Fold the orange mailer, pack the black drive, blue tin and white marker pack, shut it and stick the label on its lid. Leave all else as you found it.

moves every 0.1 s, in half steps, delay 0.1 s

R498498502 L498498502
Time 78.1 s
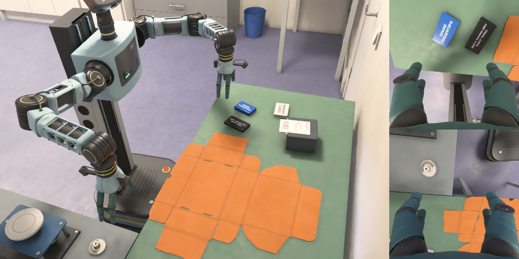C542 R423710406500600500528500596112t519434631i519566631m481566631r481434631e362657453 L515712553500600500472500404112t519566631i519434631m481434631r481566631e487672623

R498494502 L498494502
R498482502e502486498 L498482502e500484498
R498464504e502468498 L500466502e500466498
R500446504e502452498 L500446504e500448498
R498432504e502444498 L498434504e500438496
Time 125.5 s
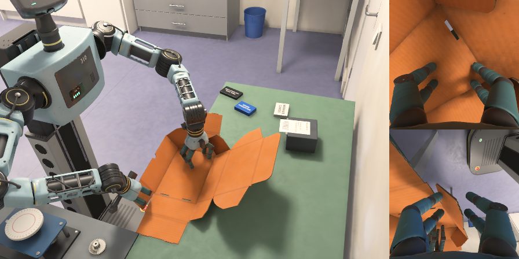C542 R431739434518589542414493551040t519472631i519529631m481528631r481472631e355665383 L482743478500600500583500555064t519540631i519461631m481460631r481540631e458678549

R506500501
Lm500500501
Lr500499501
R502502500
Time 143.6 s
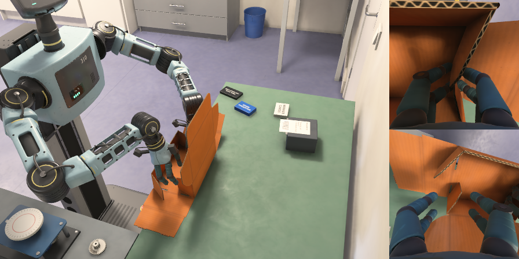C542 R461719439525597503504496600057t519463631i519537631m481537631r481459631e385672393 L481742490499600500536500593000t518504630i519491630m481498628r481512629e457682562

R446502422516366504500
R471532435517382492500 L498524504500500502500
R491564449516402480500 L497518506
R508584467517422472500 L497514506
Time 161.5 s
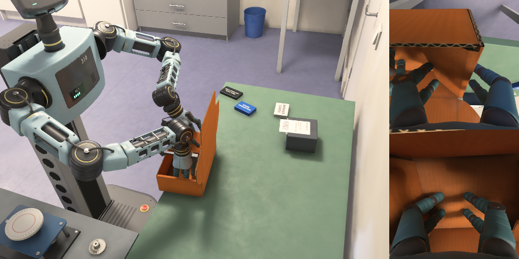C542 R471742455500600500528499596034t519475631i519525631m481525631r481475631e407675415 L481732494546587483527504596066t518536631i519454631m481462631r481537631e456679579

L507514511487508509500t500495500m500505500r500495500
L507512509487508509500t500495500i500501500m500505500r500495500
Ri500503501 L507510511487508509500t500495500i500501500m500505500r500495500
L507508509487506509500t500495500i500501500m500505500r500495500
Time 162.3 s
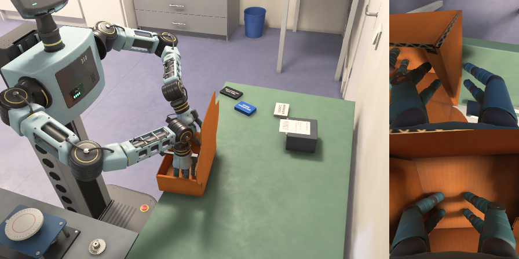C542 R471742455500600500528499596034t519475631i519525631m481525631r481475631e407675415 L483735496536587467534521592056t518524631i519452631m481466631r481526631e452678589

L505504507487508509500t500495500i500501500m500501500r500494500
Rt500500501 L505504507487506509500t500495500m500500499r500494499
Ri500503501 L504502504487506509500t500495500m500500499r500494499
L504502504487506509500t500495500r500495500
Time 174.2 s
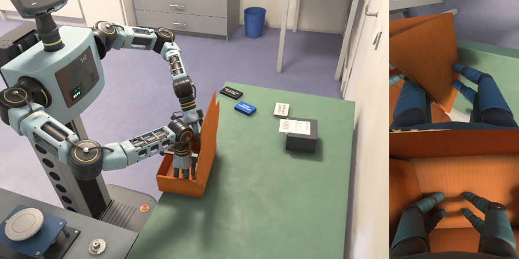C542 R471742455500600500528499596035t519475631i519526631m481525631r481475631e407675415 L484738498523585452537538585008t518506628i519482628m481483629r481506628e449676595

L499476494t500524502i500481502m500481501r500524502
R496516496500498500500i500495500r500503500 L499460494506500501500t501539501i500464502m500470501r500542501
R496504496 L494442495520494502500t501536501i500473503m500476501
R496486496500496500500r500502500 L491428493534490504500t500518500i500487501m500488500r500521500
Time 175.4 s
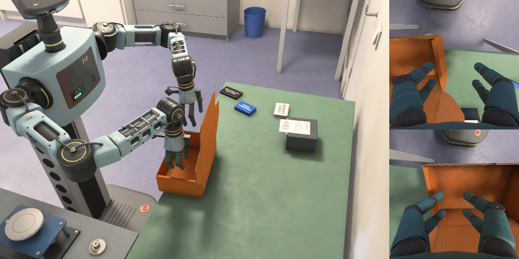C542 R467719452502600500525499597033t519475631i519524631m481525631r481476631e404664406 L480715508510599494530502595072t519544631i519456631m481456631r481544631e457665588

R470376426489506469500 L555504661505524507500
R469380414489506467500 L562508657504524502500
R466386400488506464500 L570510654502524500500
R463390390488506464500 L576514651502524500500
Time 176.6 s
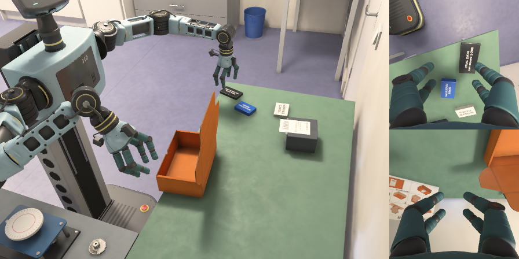C542 R452666401552583482533500594034t519475631i519525631m481525631r481475631e355648381 L517720578499600499564502577072t519544631i519456631m481456631r481544631e447659605

R455458356489506475500
R471476416
R485490466
L502502502502500500500
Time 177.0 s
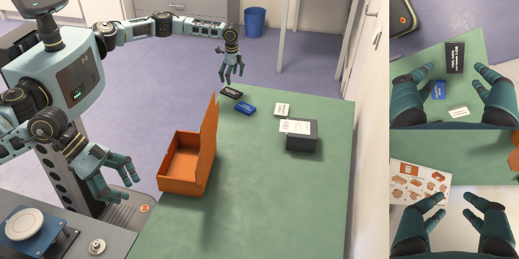C542 R444657373565572476536499593034t519475631i519525631m481525631r481475631e337647383 L524722586500600499567500574072t519544631i519456631m481456631r481544631e449660602

hold
L498500500
hold
hold
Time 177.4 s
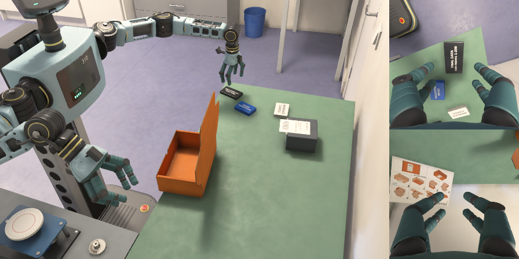C542 R444657371566571474536500593034t519475631i519525631m481525631r481475631e337647383 L525722586500600500568500574072t519544631i519456631m481456631r481544631e450660602

hold
R496500502
hold
hold
hold
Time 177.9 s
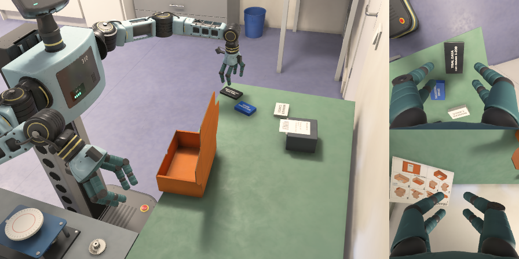C542 R443657371566571474536500593034t519475631i519525631m481525631r481475631e336647383 L525722586500600500567500574072t519544631i519456631m481456631r481544631e450660602

hold
L498528502
L498556504
L496574504
L496576504500498500500
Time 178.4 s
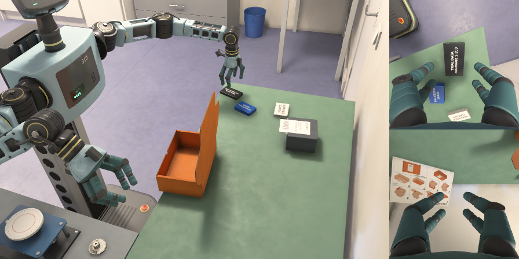C542 R443657371566571474536500593034t519475631i519525631m481525631r481475631e336647383 L524727586500600500568500574072t519544631i519456631m481456631r481544631e450661601

L496568502
L496560502
L498550502
L498540500
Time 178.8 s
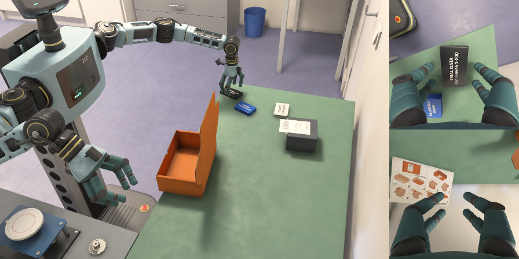C542 R443657371566571474536500593034t519475631i519525631m481525631r481475631e336647383 L524738587499600500567500574072t519544631i519456631m481456631r481544631e451665599

L498528500
L498514500
hold
hold
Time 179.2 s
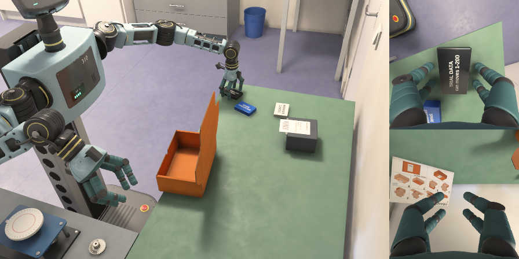C542 R443657371566571474536500593034t519475631i519525631m481525631r481475631e336647383 L524743586500600500567500574072t519544631i519456631m481456631r481544631e451667598

hold
hold
hold
L496498504
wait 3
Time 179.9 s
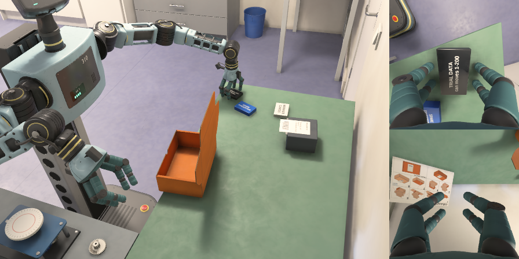C542 R443657371566571474536500593034t519475631i519525631m481525631r481475631e336647383 L524742587500600500567500574072t519544631i519456631m481456631r481544631e451667598

hold
Lt500496500i500505500m500506500r500494500
hold
Lt500495500i500505500r500494500
Lt500495500i500505500m500505500r500494500
Lt500495500i500505500m500505500r500495500
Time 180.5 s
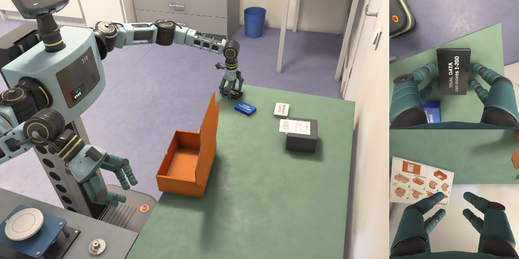C542 R443657371566571474536500593034t519475631i519525631m481525631r481475631e336647383 L524742587500600500567500574064t519540631i519460631m481461631r481539631e451667598

Lt500495500i500505500m500505500r500495500
Lt500495500i500505500m500505500r500495500
Lt500495500i500505500m500505500r500495500
Lt500497500
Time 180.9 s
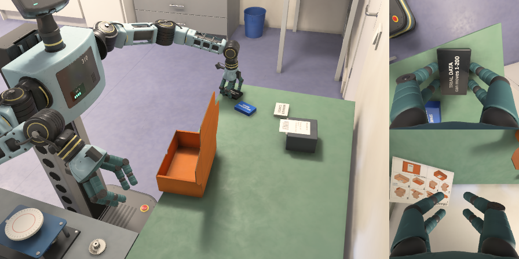C542 R443657371566571474536500593034t519475631i519525631m481525631r481475631e336647383 L524742587500600500567500574052t519534631i519465631m481466631r481534631e451667598

Lt500491498i500514498m500514498r500486498
Lt500485497i500524495m500524495r500477495
Lt500483496i500527493m500527493r500474493
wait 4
L498488500
L498468500
L498438500
L498406500
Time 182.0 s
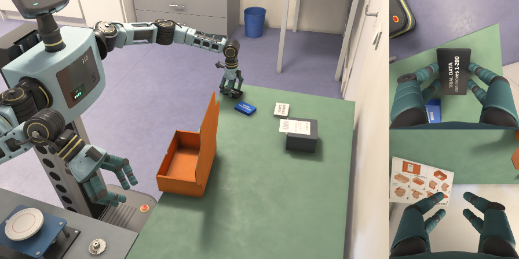C542 R443657371566571474536500593034t519475631i519525631m481525631r481475631e336647383 L524740587500600500567500574050t519532631i519466631m481466631r481533631e451667598

L496378502
L496358502
L496370502
L496412502
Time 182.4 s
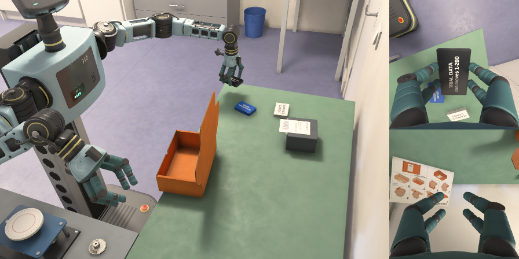C542 R443657371566571474536500593034t519475631i519525631m481525631r481475631e336647383 L524725587500600500567499574050t519532631i519466631m481466631r481533631e449661603

hold
hold
hold
hold
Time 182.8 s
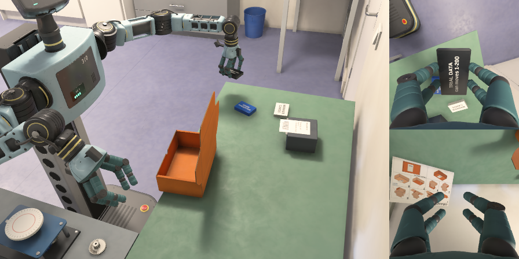C542 R443657371566571474536500593034t519475631i519525631m481525631r481475631e336647383 L524714587500600500567500574050t519532631i519466631m481466631r481533631e449658604

hold
B504499500
B514494500
B527489501
R505506492 L505500492500500500500 B534487502
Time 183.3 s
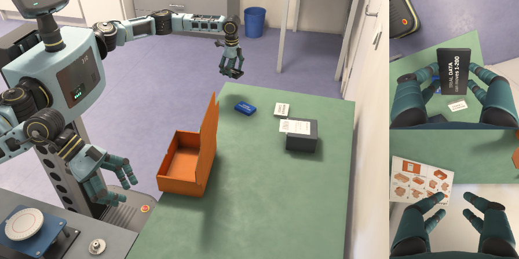C542 R444656371566571474536500593034t519475631i519525631m481525631r481475631e338647382 L525713586500600500567500574050t519532631i519466631m481466631r481533631e451658602

B532488502
B522491501
hold
L485492512
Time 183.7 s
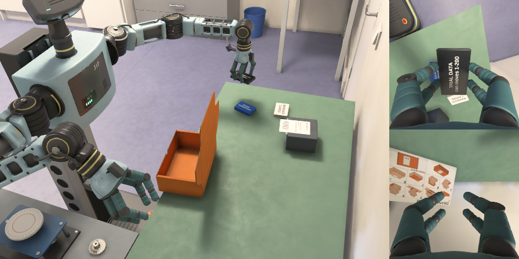C542 R458659359565572475536500593034t519475631i519525631m481525631r481475631e349647372 L537714576499600501567500575050t519532631i519466631m481466631r481533631e460658593

hold
hold
hold
hold
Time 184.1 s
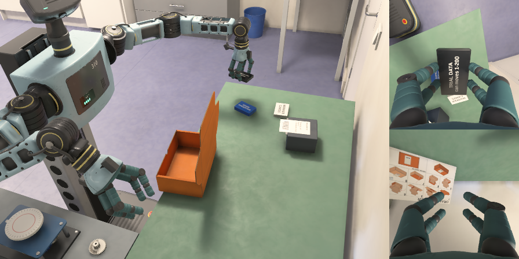C542 R454656362566571474536500593034t519475631i519525631m481525631r481475631e348647372 L534713578501600500566500575050t519532631i519466631m481466631r481533631e460658593

hold
hold
hold
hold
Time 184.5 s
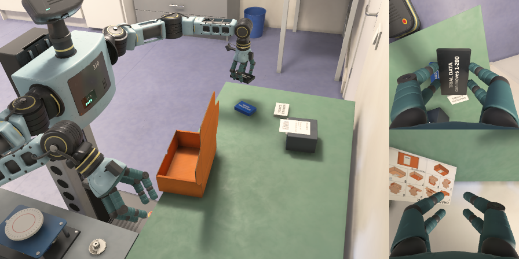C542 R456657361566571475536500593034t519475631i519525631m481525631r481475631e348647372 L535714577500600500567500575050t519532631i519466631m481466631r481533631e460658593

hold
hold
hold
L457498469500494500500
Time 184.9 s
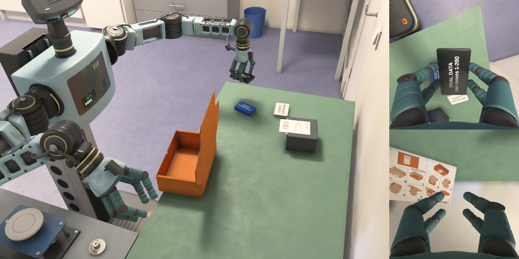C542 R456657361566571475536500593034t519475631i519525631m481525631r481475631e349647372 L535714577500600500567500575050t519532631i519466631m481466631r481533631e460658593

L416498435500490500500
L385500407500486500500
L374498394500484500500
L373498386498484502500
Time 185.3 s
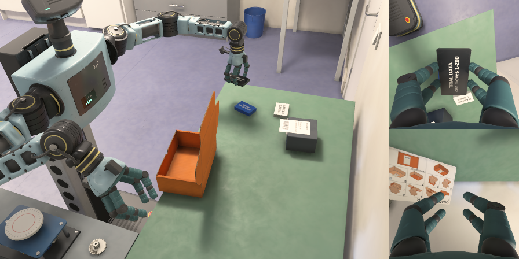C542 R456657361566571475536500593034t519475631i519525631m481525631r481475631e348647372 L526714569501600501563499577050t519532631i519466631m481466631r481533631e455658599

L376500382498482504500
L382500379498482504500
L386500377498482504500
L393498374498484502500
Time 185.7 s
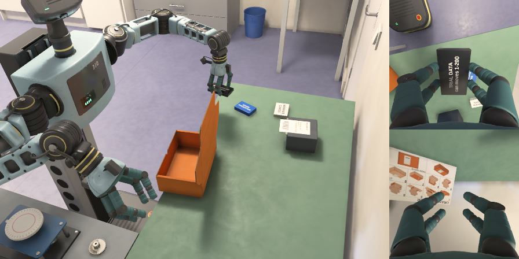C542 R456657361566571475536500593034t519475631i519525631m481525631r481475631e349647372 L510714554501600501557499582050t519532631i519466631m481466631r481533631e450657603

L397498370498484502500e538516464
L402498367498484502500
L404500365500482502500
L408500360500482502500
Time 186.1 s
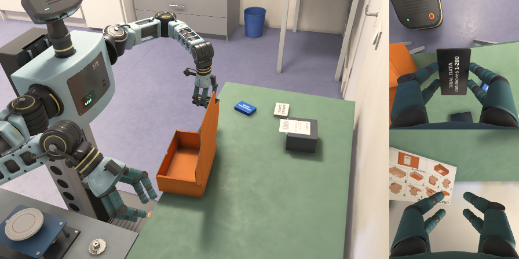C542 R456657361566571475536500593034t519475631i519525631m481525631r481475631e349647372 L491714531501600500548499588050t519532631i519466631m481466631r481533631e455659598

L417498356498482502500
L431498352498484502500
L444500347498484502500
L456504344498484500500
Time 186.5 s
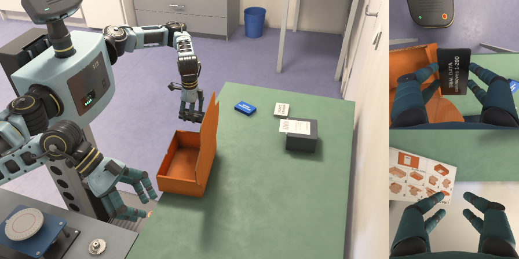C542 R456657361566571475536500593034t519475631i519525631m481525631r481475631e349647372 L478714509500600501539499592050t519532631i519466631m481466631r481533631e465665583

L465506339498484500500e541524341
L475508336498482500500e527516338
L483508341498484500500e515506343
L490508384498488498500
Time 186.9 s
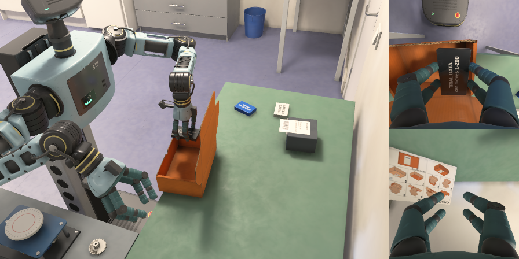C542 R456657361566571475536500593034t519475631i519525631m481525631r481475631e349647372 L472715483499600501530499595050t519532631i519466631m481466631r481533631e473670559

L495504435
hold
hold
hold
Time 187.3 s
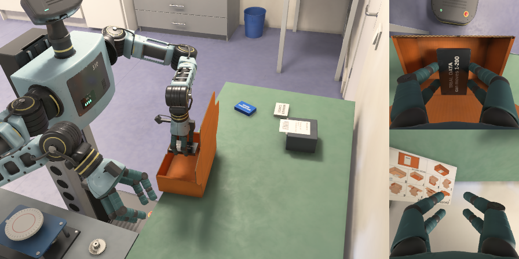C542 R456657360566571475536500593034t519475631i519525631m481525631r481475631e349647372 L471716469500600501526499597050t519532631i519466631m481466631r481533631e473670544

L498498502498500500500
L500502500
L510522497
L521548494
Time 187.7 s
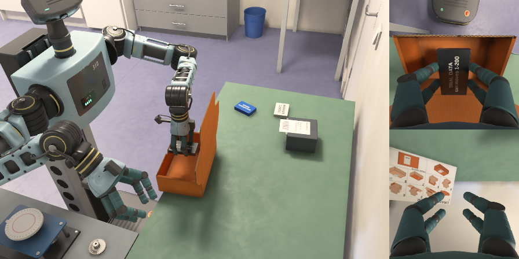C542 R456657360566571475536500593034t519475631i519525631m481525631r481475631e349647372 L471716468500600500525500597050t519532631i519466631m481466631r481533631e473670544

L521578494
L514600498
L506606501
L502600502
